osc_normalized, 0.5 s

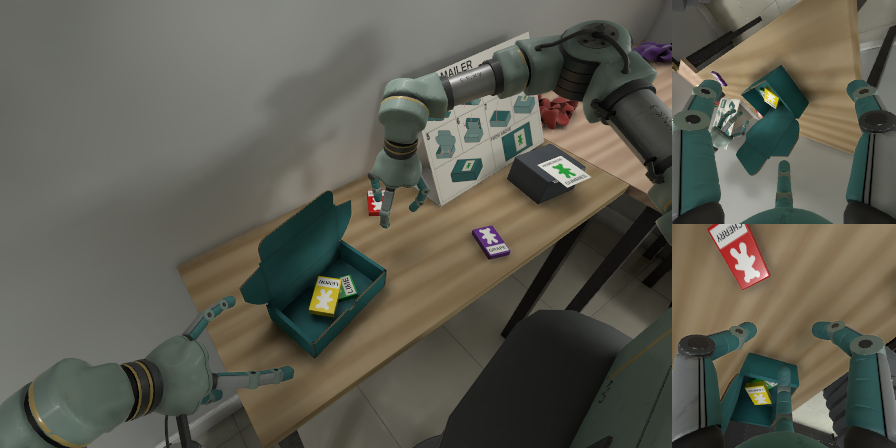R 530 -219 101, 1 1 -100, -99 14 -1, 71, tips 0 -43 146, 38 22 146, -37 22 147. L 479 199 135, 3 -70 -71, 10 71 -70, 142, tips 0 82 146, 71 -41 147, -71 -41 147. Base. Camera 200 252 675, 49 -46 -74, -71 -70 -4

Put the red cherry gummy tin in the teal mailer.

[0.384, -0.249, -0.073, -0.010, 0.019, 0.446, -0.01, 0.000, 0.000, 0.000, 0.000, 0.000, 0.000, 0.000, 0.000, 0.000, 0.002, 0.001, -0.001, 0.000, 0.000, 0.000, -1.00, 0.000, 0.000, 0.000, 0.000, 0.000, 0.000, 0.000, 0.000, 0.000, 0.000, 0.000, 0.000]
